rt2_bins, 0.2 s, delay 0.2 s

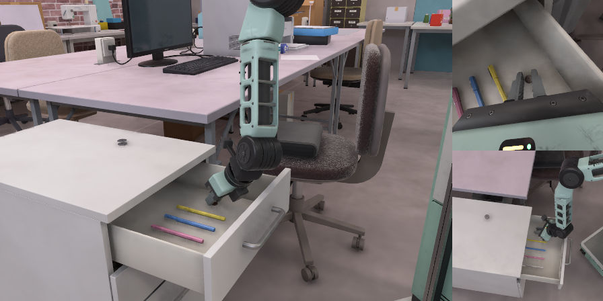R 607 -418 514, 29 -61 -74, -91 -42 0, 17. Camera 829 411 970, -27 -89 -36, -95 30 -1

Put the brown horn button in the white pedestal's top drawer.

0 128 128 128 128 128 128 191
